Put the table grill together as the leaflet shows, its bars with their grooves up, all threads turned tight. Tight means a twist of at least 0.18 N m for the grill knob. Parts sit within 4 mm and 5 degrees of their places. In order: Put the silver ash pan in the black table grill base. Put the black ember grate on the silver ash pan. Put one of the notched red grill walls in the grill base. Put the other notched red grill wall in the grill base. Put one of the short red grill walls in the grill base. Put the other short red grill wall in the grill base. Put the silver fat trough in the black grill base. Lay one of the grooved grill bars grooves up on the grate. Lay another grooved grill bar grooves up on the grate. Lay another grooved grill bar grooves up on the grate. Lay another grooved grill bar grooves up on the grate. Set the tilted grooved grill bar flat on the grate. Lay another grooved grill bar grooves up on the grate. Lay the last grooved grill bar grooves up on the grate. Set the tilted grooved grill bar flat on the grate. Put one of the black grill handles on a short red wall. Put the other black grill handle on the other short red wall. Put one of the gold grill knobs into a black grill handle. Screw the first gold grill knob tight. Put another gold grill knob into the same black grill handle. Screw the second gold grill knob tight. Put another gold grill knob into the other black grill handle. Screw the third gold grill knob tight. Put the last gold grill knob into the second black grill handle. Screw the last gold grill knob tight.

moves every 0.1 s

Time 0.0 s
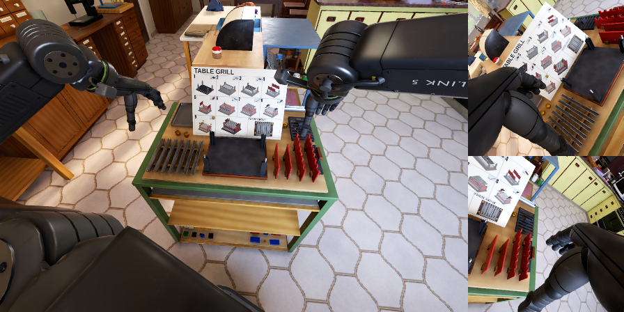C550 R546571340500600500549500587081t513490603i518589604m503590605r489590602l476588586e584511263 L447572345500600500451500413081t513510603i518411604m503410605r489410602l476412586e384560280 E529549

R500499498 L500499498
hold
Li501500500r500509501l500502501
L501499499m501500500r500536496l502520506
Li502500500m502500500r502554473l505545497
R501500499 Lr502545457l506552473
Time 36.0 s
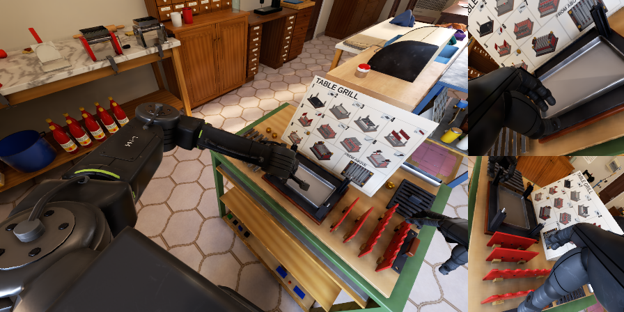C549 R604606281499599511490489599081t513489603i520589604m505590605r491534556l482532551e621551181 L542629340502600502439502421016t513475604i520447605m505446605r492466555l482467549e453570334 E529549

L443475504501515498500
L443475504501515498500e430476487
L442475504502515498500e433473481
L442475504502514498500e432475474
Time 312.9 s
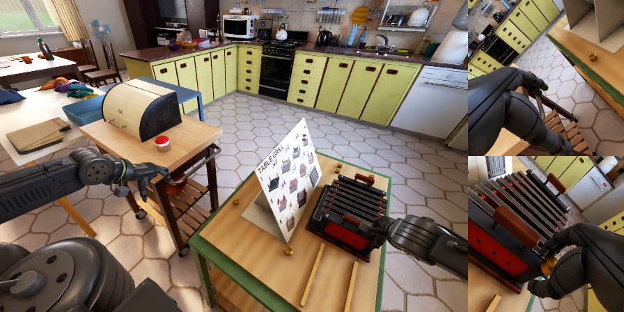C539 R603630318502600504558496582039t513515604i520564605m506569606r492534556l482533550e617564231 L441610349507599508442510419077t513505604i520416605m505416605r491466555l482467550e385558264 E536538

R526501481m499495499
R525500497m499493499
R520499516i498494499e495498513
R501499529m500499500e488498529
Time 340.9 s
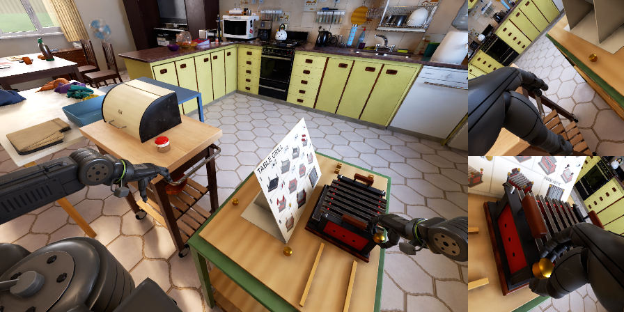C539 R606632321500600500492500600028t513519604i520559605m505560605r491534555l482533550e617555232 L440610349507599508442510419077t513505604i520416605m505416605r491466555l482467550e384558265 E536538

Rt500504500i500496500m500496500
Ri500496500m500496500
Rt500504500i500496500m500496500
Rt500501500i500495500m500496500
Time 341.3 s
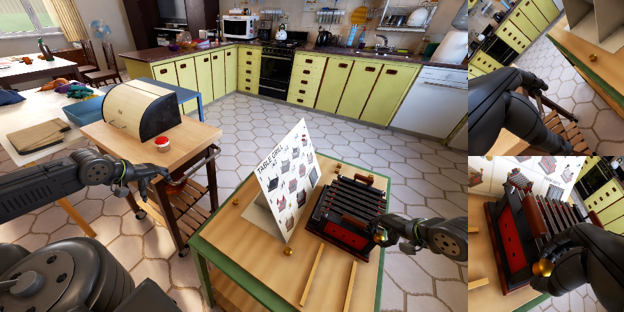C539 R606632321500600500492500600021t513521604i520555605m505556605r491534555l482533550e617555232 L440610349507599508442510419077t513505604i520416605m505416605r491466555l482467550e384558265 E536538

Rt500499500i500495500m500496500
Rt500501500i500499500m501500500
Rt501512497i499496498m500496498r500500499l500500499
Rt502524492i498491497m499491496r500500497l500500498
Rt504533486i498486494m499485493l501500498
Rt503531487l501501498
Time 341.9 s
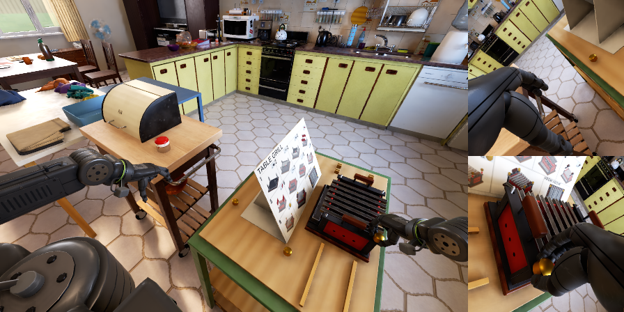C539 R606632321500600500492500600017t513524604i520552605m505554605r491534553l482533548e617555232 L440610349507599508442510419077t513505604i520416605m505416605r491466555l482467550e384558265 E536538

Ri497485494m500484493r500500498l501501498
R500499499i497486495r500500498
Rr500500498l500500498
Rt504531486m498485493r500500498l500500498
hold
R500499499501505500500r500501498l500500498e499495502
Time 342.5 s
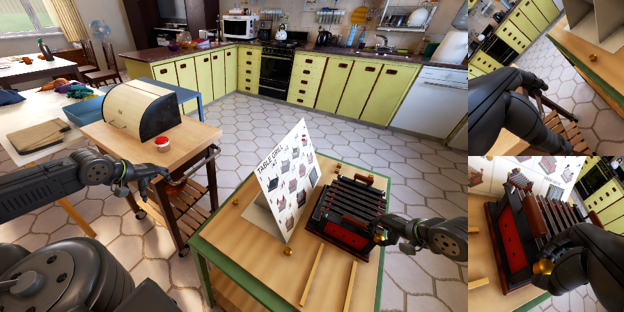C539 R606632321500600500492500600016t513524604i520552605m506554605r491534550l482534545e617555232 L440610349507599508442510419077t513505604i520416605m505416605r491466555l482467550e384558265 E536538

R500499499500510500500
R500499499500515500500e500499500
R500499499500517500500r500501498l500501499
R501499499500518500500
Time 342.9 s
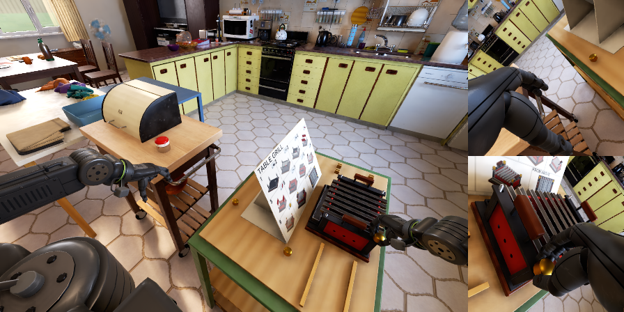C539 R606632321500600500509500600016t510524604i521551605m506555605r492535548l482534543e617554232 L440610349507599508442510419077t513505604i520416605m505416605r491466555l482467550e384558265 E536538

R501499499500518500500
R501499499500518500500
R501499499501519500500t509530486m498483492
R501499499501519500500
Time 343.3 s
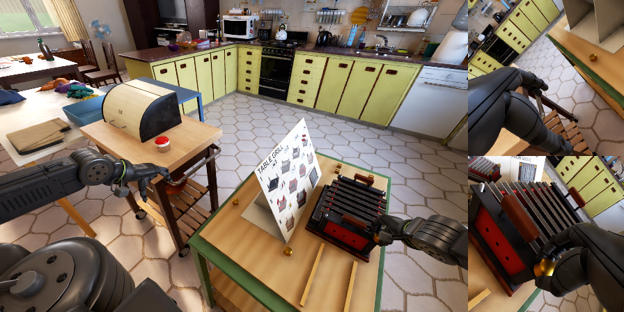C539 R606632321500600500531500595015t507525603i521550605m504554605r492536547l482535543e617556232 L441610349507599508442510419077t513505604i520416605m505416605r491466555l482467550e384558265 E536538

R502499499500518500500t513530486
R502499499500518500500
R502499499500518500500
R502499499500519500500t516530486
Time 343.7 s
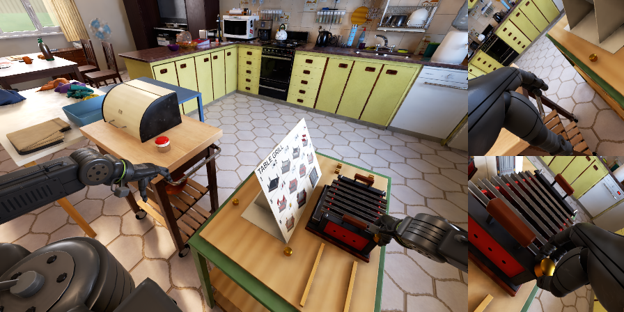C539 R606632321499600501550499586014t505525603i521550605m503554605r492536547l482535543e616558233 L441610349507599508442510419077t513505604i520416605m505416605r491466555l482467550e385558265 E536538

R502499498500519500500e495500510
R501499498499519500500t518531486i496486494
R500499498499518500500
R498499499500513500500t517530486i495483493m502488495
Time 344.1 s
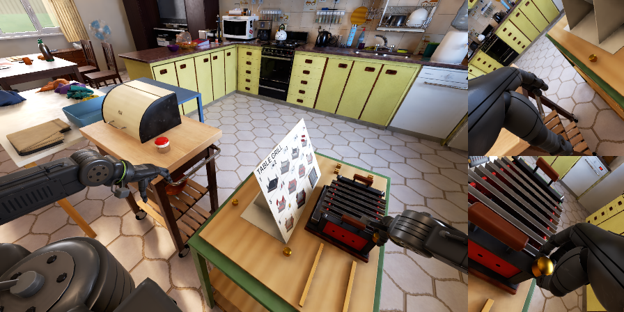C539 R606633321499600501568500573013t506526603i522552605m503551604r492536547l482535543e614559237 L440611349506599508442510419077t513505604i520416605m505416605r491466555l482467550e384558265 E536538

R499499500500508500500
R498499500
Rt519530486i497481492m500488494
hold
